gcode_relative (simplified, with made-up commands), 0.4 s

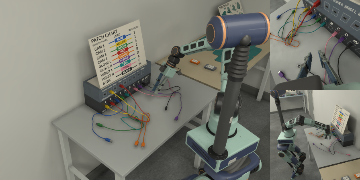R 578 8 94, 9 50 -86, 98 -18 0, 28. Base. Camera -663 936 1149, 70 -44 -57, -53 -85 0

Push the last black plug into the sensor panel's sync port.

G91 G1 X-42.7 Y-7.3 Z-9.1 A-0.3 B0.0 C27.6 S28.2
